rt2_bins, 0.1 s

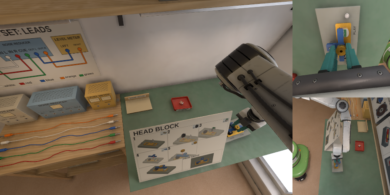R 642 -368 68, 0 0 -100, -98 -19 0, 24. Base. Camera 514 178 679, 58 -14 -80, -24 -97 0

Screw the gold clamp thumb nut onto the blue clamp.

0 128 128 128 128 128 128 215 128 128 128
